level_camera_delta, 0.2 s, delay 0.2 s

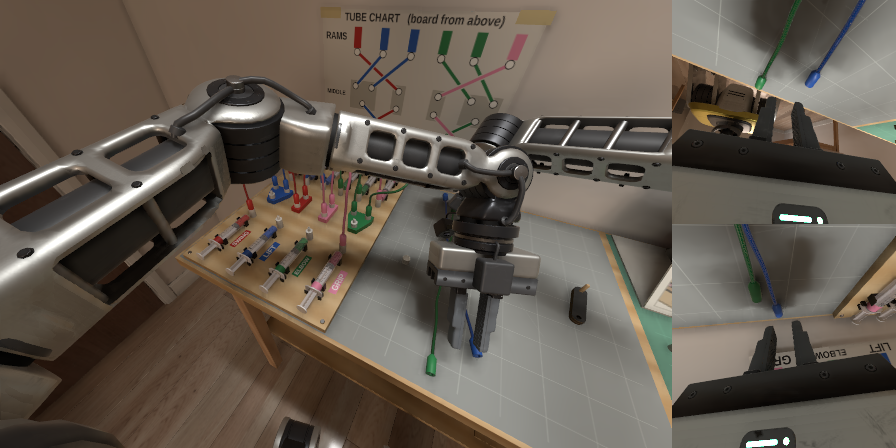R 268 325 481, 13 79 60, -98 -1 22, 22. L 171 324 130, -7 81 -59, 99 -1 -13, 22. Base. Head 13 43. Camera 379, 0 68 73, 100 0 0

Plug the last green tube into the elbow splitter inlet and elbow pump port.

R515495470493516501500 L460496480505519500500 B500500500
